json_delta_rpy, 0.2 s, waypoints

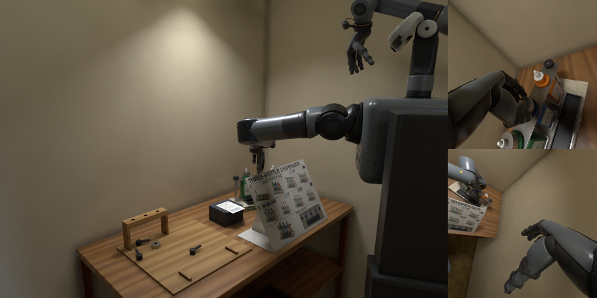R 386 117 691, -7 -39 -92, 89 39 -23, 96, tips 17 -13 122, 29 106 123, 6 107 125, -18 107 121. L 570 545 184, -1 2 -100, -100 -6 1, 28, tips 16 -24 123, 26 -70 124, 6 -67 123, -14 -43 56. Base. Camera -967 268 653, 93 29 -23, 29 -96 -1

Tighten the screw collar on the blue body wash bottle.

{"right": {"position": {"x": 1.1, "y": -0.1, "z": -0.2}, "thumb": {"thumb_x": 0.0, "thumb_y": 0.1, "thumb_z": 0.0}, "index": {"index_x": 0.0, "index_y": -0.1, "index_z": 0.0}, "middle": {"middle_x": 0.0, "middle_y": -0.1, "middle_z": 0.0}, "ring": {"ring_x": 0.0, "ring_y": -0.1, "ring_z": 0.0}}, "left": {"position": {"x": 1.1, "y": -0.1, "z": -1.4}, "rotation": {"roll": -0.3, "pitch": -0.4, "yaw": -0.4}, "grip": 0.14, "thumb": {"thumb_x": 2.1, "thumb_y": -15.4, "thumb_z": -3.7}, "index": {"index_x": -0.4, "index_y": 6.4, "index_z": -1.3}, "middle": {"middle_x": 0.0, "middle_y": 5.0, "middle_z": -1.5}, "ring": {"ring_x": 0.2, "ring_y": -0.1, "ring_z": 0.0}}, "base": {"forward": -0.1, "left": 0.0, "turn_left": 0.0}}
